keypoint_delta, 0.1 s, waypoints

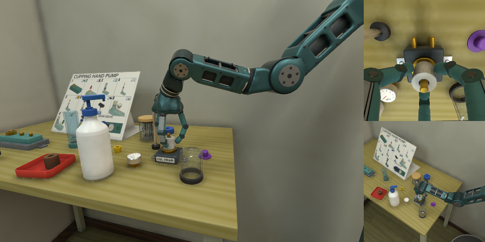R -46 195 522, 0 100 0, 67 0 -74, 38, tips 0 -28 152, 23 13 152, -24 14 153. Base. Camera 261, 0 24 97, 100 2 0

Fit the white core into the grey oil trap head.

R504465500491500510508500491t500495500i506503500m493503499 B499500500
